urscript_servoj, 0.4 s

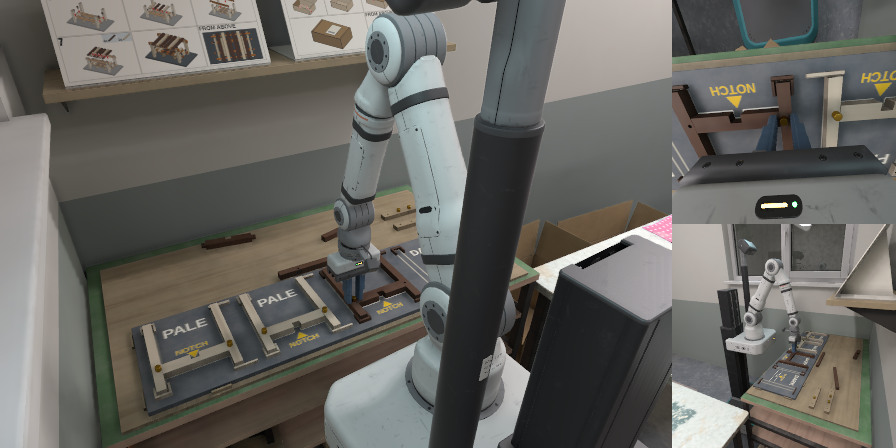R joints 2 23 140 0 17 1, 396 -11 53, 0 0 -100, 6 100 0, 18. Torso joints 498. Base. Camera -311 446 751, 74 -43 -51, -51 -86 -1
servoj([0.0326, 0.4090, 2.4424, 0.0057, 0.2920, 0.0218])
rq_move(212)
set_torso([0.498])
set_base([0.000, 0.000, 0.0000])

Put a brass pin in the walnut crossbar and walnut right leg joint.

servoj([0.1300, 0.3931, 2.3717, 0.0042, 0.3775, -0.0741])
rq_move(201)
set_base([0.000, 0.000, 0.0002])
